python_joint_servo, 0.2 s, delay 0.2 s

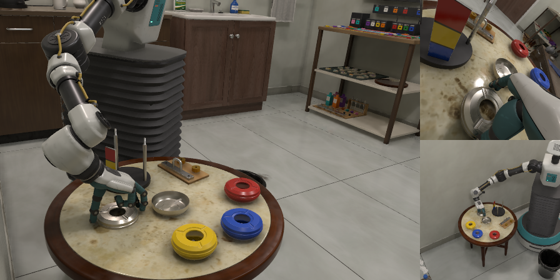R joints 14 63 49 110 -76 -102, 330 -612 522, 1 2 -100, 61 79 2, 96, tips 15 -12 123, 24 104 125, 6 106 125, -10 40 65, -22 40 58. Torso joints 138. Base. Camera 755 -1259 1030, -28 88 -38, 94 33 6
arm.servo_j([0.250, 1.105, 0.857, 1.913, -1.325, -1.779])
arm.gripper.move(0.096)
arm.move_thumb(0.015, -0.012, 0.123)
arm.move_index(0.024, 0.104, 0.125)
arm.move_middle(0.006, 0.106, 0.125)
arm.move_ring(-0.010, 0.040, 0.065)
arm.move_little(-0.022, 0.040, 0.058)
torso.move(0.138)
base.move(0.000, 0.000, 0.000)

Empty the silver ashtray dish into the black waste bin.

arm.servo_j([0.116, 1.190, 1.103, 2.003, -1.202, -1.615])
arm.move_thumb(0.015, -0.013, 0.123)
arm.move_index(0.024, 0.106, 0.124)
arm.move_ring(-0.010, 0.040, 0.066)
arm.move_little(-0.021, 0.039, 0.060)
